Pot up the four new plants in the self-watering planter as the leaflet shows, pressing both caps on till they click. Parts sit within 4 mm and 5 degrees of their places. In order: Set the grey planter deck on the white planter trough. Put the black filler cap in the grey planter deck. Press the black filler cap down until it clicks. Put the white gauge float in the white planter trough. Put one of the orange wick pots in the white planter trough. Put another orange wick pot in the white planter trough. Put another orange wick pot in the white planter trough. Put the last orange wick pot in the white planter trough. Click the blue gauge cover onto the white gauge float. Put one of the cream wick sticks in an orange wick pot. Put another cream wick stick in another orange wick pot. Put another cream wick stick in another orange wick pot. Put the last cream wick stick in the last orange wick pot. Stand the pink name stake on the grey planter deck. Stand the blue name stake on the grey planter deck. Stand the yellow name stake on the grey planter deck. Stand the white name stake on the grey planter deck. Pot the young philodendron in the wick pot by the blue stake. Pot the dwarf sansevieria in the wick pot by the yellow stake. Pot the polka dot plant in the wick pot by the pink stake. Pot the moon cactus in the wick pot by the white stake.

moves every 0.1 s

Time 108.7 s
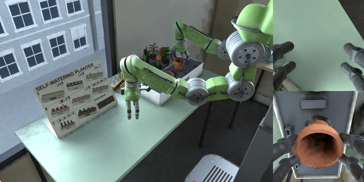C538 R575697588511599513426500567061t519462646i518539646m482538646r482462646e631649538 L497687452500600500512500401078t518547646i518453647m482453647r482547647e569652444

R502526500
R501525500
R501520500
R502514500
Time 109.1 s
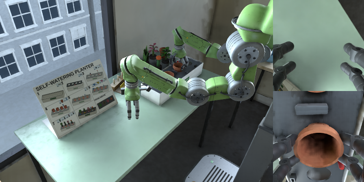C538 R575707588511599513426500567061t519462646i518539646m482538646r482462646e632655538 L497687452500600500512500401078t518547646i518453647m482453647r482547647e569652444

R502510499t500522495i501466491m501467491r501533491
Rt500508499i500488499m500488499r500512499
R501501499t500499500i500501500m500501500r500499500
Rt500499500i500501500m500501500r500499500
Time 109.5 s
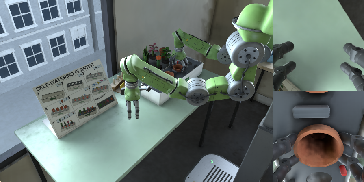C538 R575710588511599513426499567063t519460646i518540646m482539647r482460646e632656538 L497687452500600500512500401078t518547646i518453647m482453647r482547647e569652444

Rt500499500i500502500m500501500r500499500
Rt500499500i500502500m500502500r500499500
Rt500495500i500506500m500505500r500496500
Rt499493500i500508501m500507500r500494500
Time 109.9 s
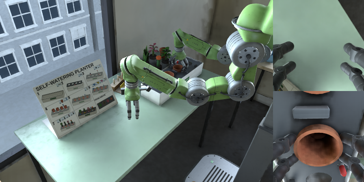C538 R574710588510599513426499567068t519458646i518542646m482542647r482458646e632656538 L497687452500600500512500401078t518547646i518453647m482453647r482547647e569652444

Rt499493500i500508501m500505500
Rt499497500i500507500m500502500r500498500
Rt500501500i500506500
hold
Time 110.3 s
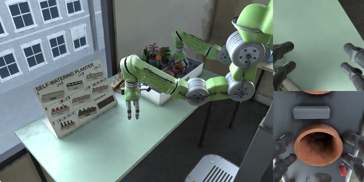C538 R575710588510599513426499567080t518453646i518549646m482547647r482453647e632656538 L497687452500600500512500401078t518547646i518453647m482453647r482547647e569652444

hold
R502495500
R502488501i500502500
R502478502500498500500i500498500
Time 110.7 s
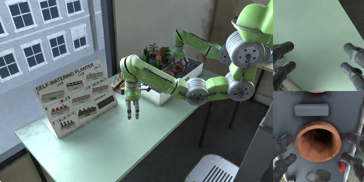C538 R575706588511599513426499567081t518453646i518551647m482547647r482453647e632655538 L497687452500600500512500401078t518547646i518453647m482453647r482547647e569652444

R503472505500496500500t500497500i500499500m500503500r500497500
R504474510499492500500t500496500i500501500m500504500r500496500
R505479514499488500500r500496500
R506483518499486500500i500501500e500487509
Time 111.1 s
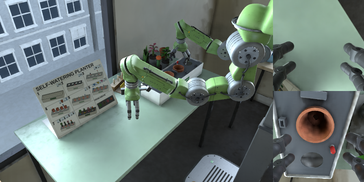C538 R576696593508599513417500555085t518450646i518551647m482550647r482450647e632650540 L497687452500600500512500401078t518547646i518453647m482453647r482547647e569652444

R506486520499484500500e500487510
R506488520499483500500e500489510 Le499501500
R507489520499484500500
R507488520500484501500
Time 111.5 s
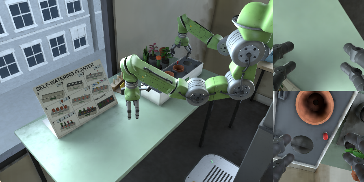C538 R578691602505599513406500533085t518450646i518551647m482550647r482449647e633645544 L497687452500600500512500401078t518547646i518453647m482453647r482547647e569652444

R507488520500484501500
R506489517500485500500
R505490515500487500500
R504493511500491500500
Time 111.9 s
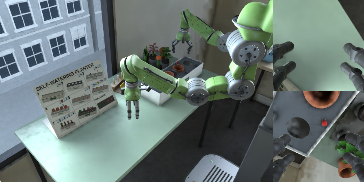C538 R580687609502599514401500512085t518450646i518551647m482550647r482449647e633642548 L497687452500600500512500401078t518547646i518453647m482453647r482547647e569652444

R503496507500494500500
hold
hold
hold
B502499500
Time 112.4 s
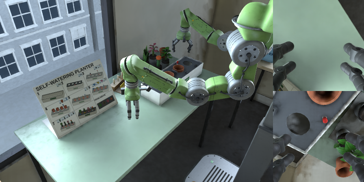C538 R580686611501599514400500508085t518450646i518551647m482550647r482449647e633641549 L497687452500600500512500401078t518547646i518453647m482453647r482547647e569652444

B510497500
B521495500
R499501503500500500500 B531493500
B538490500
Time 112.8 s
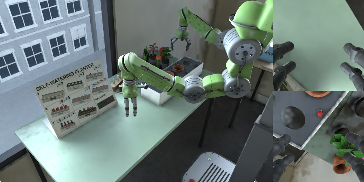C538 R576685616501599514400499508085t518450646i518551647m482550647r482449647e629641556 L493686458500600500512500401078t518547646i518453647m482453647r482547647e564652451

B544489500
B547488500
B546488499
R503498498 B543489500
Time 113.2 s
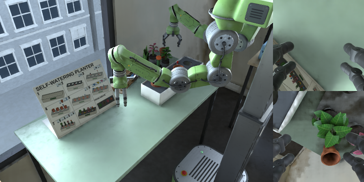C538 R564686635501599514400500508085t518450646i518551647m482550647r482449647e617641573 L481687477500600500512500401078t518547646i518453647m482453647r482547647e553652468

B538491500
B530492500
B521495500
B510498500
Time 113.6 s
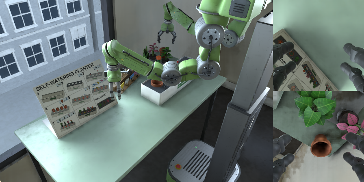C538 R556686647501599514400500508085t518450646i518551647m482550647r482449647e610642584 L473687489500600499512499401078t518547646i518453647m482453647r482547647e545652479

hold
hold
hold
hold
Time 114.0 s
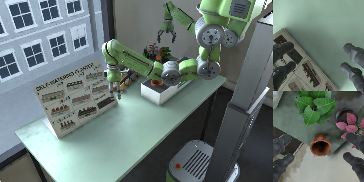C538 R557685646501599514400500508085t518450646i518551647m482550647r482449647e610642585 L474686488500600500512500401078t518547646i518453647m482453647r482547647e545652480

hold
hold
hold
hold
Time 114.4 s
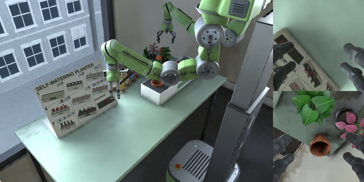C538 R556686647501599514400500508085t518450646i518551647m482550647r482449647e609642585 L473687489500600500512500401078t518547646i518453647m482453647r482547647e545652480

hold
R503499503500498500500
R503500510500496500500
R505500519500492500500
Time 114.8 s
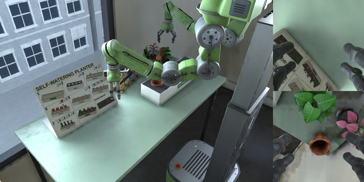C538 R557686649501599514400500506085t518450646i518551647m482550647r482449647e609641586 L473686488500600500512500401078t518547646i518453647m482453647r482547647e545652480

R507501526500488501500
R508504529500485501500
R509508528501484501500
R508512525502483501500
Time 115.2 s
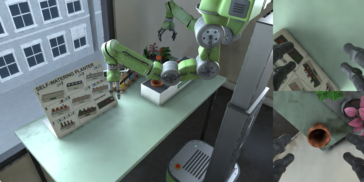C538 R559688661497599514401499484085t518450646i518551647m482550647r482449647e610639593 L473687489500600500512500401078t518547646i518453647m482453647r482547647e545652480

R507517520502483501500
R505522515502483501500
R504526511502484501500
R502528506502485500500
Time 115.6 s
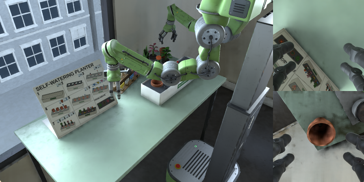C538 R561697668493599514408499460085t518450646i518551647m482550647r482449647e611641597 L473687489500600500512500401078t518547646i518453647m482453647r482547647e545652480

R502528502502487500500
R502521500501490501500
R502512499501494501500
R501505499
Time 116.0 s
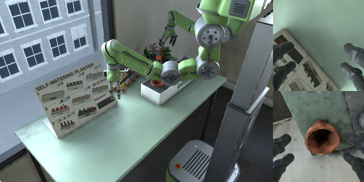C538 R562707669491599514416500447085t518450646i518551647m482550647r482449647e612645597 L473687489500600500512500401078t518547646i518453647m482453647r482547647e545652480

hold
hold
hold
R498502502
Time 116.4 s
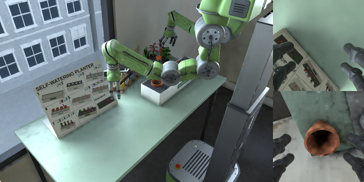C538 R561708669490598515416500446085t518450646i518551647m482550647r482449647e612645597 L473687489500600500512500401078t518547646i518453647m482453647r482547647e545652480

R494505504
R491509506500499500500
R491514507
R494517505
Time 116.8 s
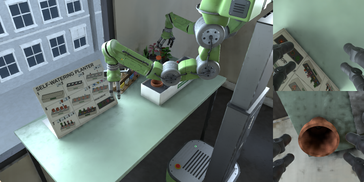C538 R557713672491599514416500445085t518450646i518551647m482550647r482449647e609643601 L473687489500600500512500401078t518547646i518453647m482453647r482547647e545652480

R499518501
R502515499
R502509499
R501504499
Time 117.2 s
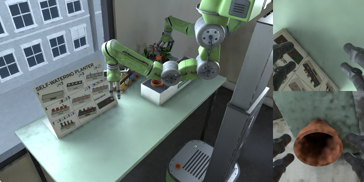C538 R557719672491599514416500446085t518450646i518551647m482550647r482449647e608644601 L473687489500600500512500401078t518547646i518453647m482453647r482547647e545652480

hold
hold
Rt500504500i500497500m500498500r500503500
Rt500510501i500492500m500492500r500509500
Rt500512500i500488500m500488500r500512500
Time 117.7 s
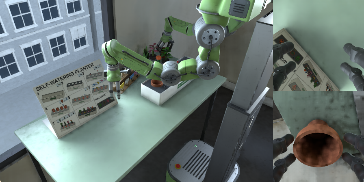C538 R557719673490598515416500446074t518456647i518546647m482546647r482455647e608644601 L473687489500600500512500401078t518547646i518453647m482453647r482547647e545652480

Ri500488500m500488500r500512500
Rt500493500i500493500m500494500r500506500
Rt500504500i500484498m500486498r500516498
Rt500519497i500467492m500468492r500533492
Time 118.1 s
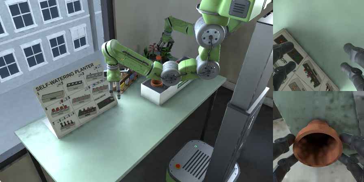C538 R557719673490598515416500446065t518458647i518540647m482538646r482459647e608644601 L473687489500600500512500401078t518547646i518453647m482453647r482547647e545652480

Rt500530493i500456485m500457485r500546484
Rr500546484
hold
hold
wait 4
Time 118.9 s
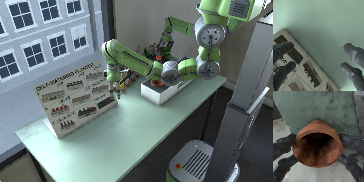C538 R557719673490598515416500446062t519460646i518538646m482537646r482460646e608644601 L473687489500600500512500401078t518547646i518453647m482453647r482547647e545652480

R501492499
R502484499
R503473499500501500500
R504464498500503500500
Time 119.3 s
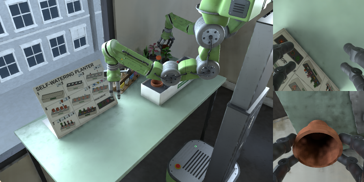C538 R558711673491598515415500447062t519460646i518538646m482537646r482460646e609644601 L473687489500600500512500401078t518547646i518453647m482453647r482547647e545652480

R507456497500505500500
R511452496499507500500
R519453493499508499500
R527459489499509499500
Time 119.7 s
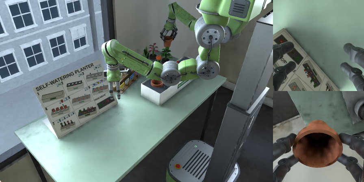C538 R564691670492598516410500456062t519460646i518538646m482537646r482460646e612641598 L473687489500600500512500401078t518547646i518453647m482453647r482547647e545652480

R534475480499510499500
R538490470499510500500
R534498460499509499500
R527500453499509499500
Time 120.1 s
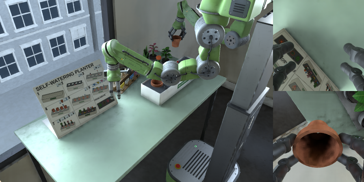C538 R578686656494598517405500469062t519460646i518538646m482537646r482460646e622646586 L473686489500600500512500401078t518547646i518453647m482453647r482547647e545652480

R522501450499509499500
R519501449499508499500
R518500448499508499500
R518501448498509499500
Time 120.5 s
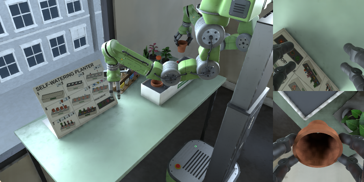C538 R587686634496598518402500481062t519460646i518538646m482537646r482460646e632652568 L473687489500600500512500401078t518547646i518453647m482453647r482547647e545652480

R518502449498509499500
R518503450499508499500
R517507456499507500500
R514512463499506500500
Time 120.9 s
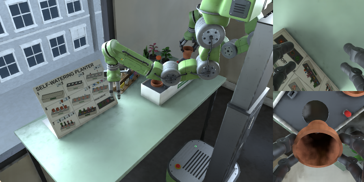C538 R593688614498598518400499493062t519460646i518538646m482537646r482460646e643655552 L473687488500600500512500401078t518547646i518453647m482453647r482547647e545652480

R509514477499504499500
R504514490
R501509497
R501503499
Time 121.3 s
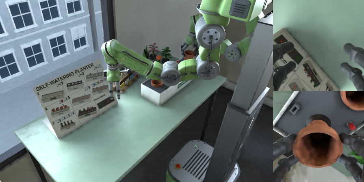C538 R595693609499598518400500495062t519460646i518538646m482537646r482460646e647658548 L473687489500600500512500401078t518547646i518453647m482453647r482547647e544652480

hold
hold
hold
hold
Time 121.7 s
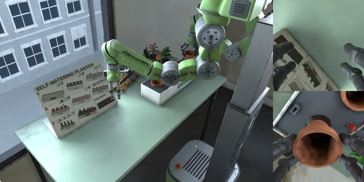C538 R595693609499598517400500495062t519460646i518538646m482537646r482460646e647658548 L473687489500600500512500401078t518547646i518453647m482453647r482547647e545652480

R501500500
hold
R501500500
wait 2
R501505501t499526494i501457485m501459485r501545485
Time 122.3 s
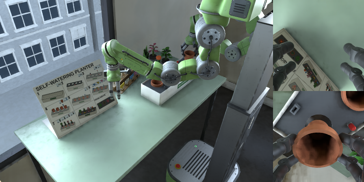C538 R595693609499598517400500495062t519460646i518538646m482537646r482460646e647658548 L473687489500600500512500401078t518547646i518453647m482453647r482547647e545652480

R500511502499500501500i501457485m501459485r501545485
R499520501i501457485m501459485r501545485
R500527500i501457485m501460486r501545485
R501525500i501457485m501460486r501545485
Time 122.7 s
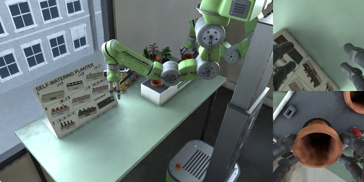C538 R594702610499599516400500495062t519460646i518538646m482537646r482460646e647662547 L473687489500600500512500401078t518547646i518453647m482453647r482547647e545652480

R502519499i501457485m501459486r501545485
R502514499i501457485m501459485r501545485
R501510499t499520496i501467491m501468491r501535491
R501505500t500507500i500488499m500489499r500513499
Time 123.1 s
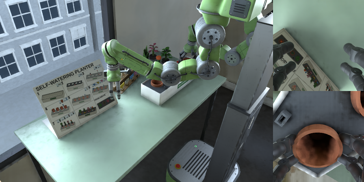C538 R594709610499599516400499495062t519460646i518538646m482537646r482460646e648665546 L473687489500600500512500401078t518547646i518453647m482453647r482547647e545652480

R501502500500500500500t500499500i500501500m500501500r500499500
Rt500499500i500501500m500501500
Rt500499500i500502500m500501500r500499500
Rt500499500i500502500m500502500r500499500
